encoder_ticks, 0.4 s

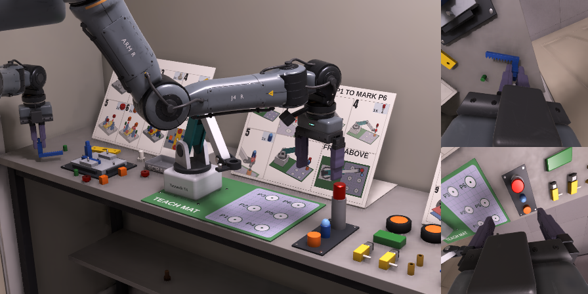R joints 21 6 16 74 -5 -96 -12, 537 -385 163, 0 0 -100, 0 -100 0, 94. L joints -3 1 52 86 -31 -83 -132, 281 525 55, 0 0 -100, -93 37 0, 13. Torso joints 607. Base. Camera -559 -1399 732, 59 74 -33, 77 -63 -3
2287,2112,2227,2891,1992,958,1915,94,2009,2057,2641,3025,1692,1100,541,13,607,0,0,2048

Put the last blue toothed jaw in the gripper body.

2287,2112,2227,2891,1992,958,1915,94,1992,1998,2533,3142,1881,1029,821,0,607,0,0,2048
